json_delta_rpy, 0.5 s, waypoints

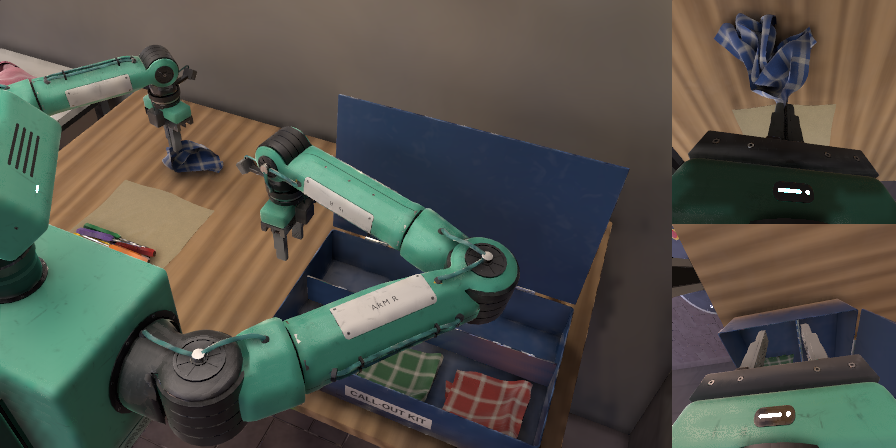R 476 -143 186, 1 0 -100, 100 1 1, 50. L 702 289 120, 1 0 -100, -24 -97 0, 3. Base. Camera -251 -576 1041, 65 31 -69, 43 -90 1

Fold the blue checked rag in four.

{"right": {"position": {"x": 0.1, "y": 0.2, "z": 0.0}, "rotation": {"roll": 0.1, "pitch": -0.1, "yaw": -0.3}}, "left": {"position": {"x": 0.2, "y": 0.8, "z": 2.1}, "rotation": {"roll": -0.1, "pitch": 0.0, "yaw": 0.0}, "grip": 0.05}, "base": {"forward": 0.0, "left": -0.1, "turn_left": 0.0}}
